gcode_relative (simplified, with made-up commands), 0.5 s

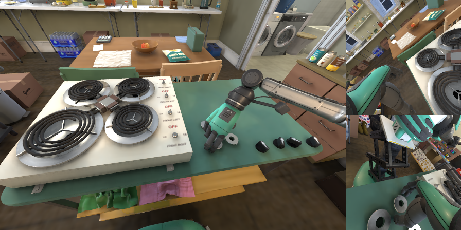R 394 -220 815, 1 1 -100, -59 81 0, 59, tips 15 10 124, 24 84 125, 7 84 125, -10 40 66, -21 39 60. L 517 380 1024, 0 0 -100, -100 0 0, 96, tips 15 12 123, 21 -106 124, 4 -106 125, -13 -107 122, -28 -104 102. Base. Head -10 33. Camera 192 -15 1193, 67 -14 -73, -17 -98 4

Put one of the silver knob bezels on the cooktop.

T1 G91 G1 X0.0 Y0.0 Z0.0 A0.0 B0.0 C0.0 S43.8
T1 M100 (thumb) 0.1 6.6 0.1
T1 M100 (index) 0.0 -9.3 0.0
T1 M100 (middle) 0.0 -9.5 -0.1
